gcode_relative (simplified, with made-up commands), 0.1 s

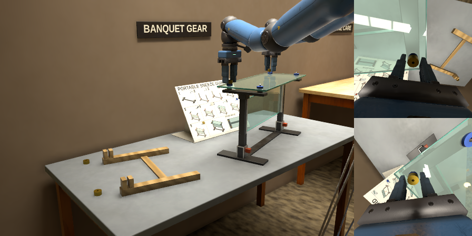R 573 -648 344, 0 0 -100, -88 48 0, 36. L 595 -173 342, 0 0 -100, 33 95 0, 37. Base. Camera 23 1075 532, 54 -80 -25, -83 -56 -2

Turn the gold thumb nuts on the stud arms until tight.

T1 G91 G1 X-0.1 Y0.2 Z-0.3 A0.0 B0.0 C2.8 S36.2
T2 G91 G1 X-0.5 Y0.1 Z-0.3 A0.0 B0.0 C11.8 S36.5
